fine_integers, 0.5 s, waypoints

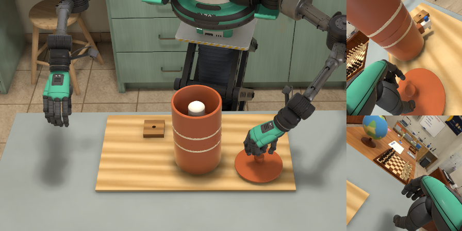R 690 -286 222, 20 6 -98, 94 26 21, 50, tips 15 14 124, 21 79 125, 4 79 125, -12 80 121, -28 82 109. L 551 280 82, -1 0 -100, -34 94 0, 34, tips 15 -13 124, 15 -80 125, 7 -44 74, -10 -40 66, -21 -39 60. Base. Camera 1785 442 1398, -69 -24 -68, -29 95 -4
69016,-28642,22213,18152,23919,2550,5003,1518,1434,12410,2070,7937,12514,419,7938,12492,-1227,7976,12149,-2764,8213,10904,55099,28000,8224,5437,-30847,-35,3368,1504,-1313,12445,1507,-7973,12537,654,-4390,7377,-971,-4030,6592,-2111,-3891,5972,0,0,0

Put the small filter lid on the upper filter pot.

68965,-28612,22189,18155,23923,2548,4994,1496,1515,12397,2069,7981,12520,423,7944,12488,-1224,7994,12151,-2805,8227,10961,55208,28047,5811,5425,-30843,-29,2301,1492,-2019,12444,1509,-7052,12540,655,-4391,7388,-975,-4036,6591,-2088,-3883,5976,4,-18,0
